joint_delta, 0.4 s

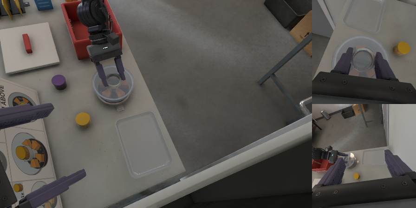R joints 67 25 -106 93 -22 16 -120, 375 106 1193, -22 81 -55, 97 15 -17, 94. L joints -17 34 -86 70 64 -18 -120, 109 269 891, 69 6 -72, 9 -100 0, 52. Torso joints 771. Camera 485 156 1497, -36 31 -88, 39 91 16

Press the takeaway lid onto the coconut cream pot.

R499499500499500500499500 L501495501489498504505512
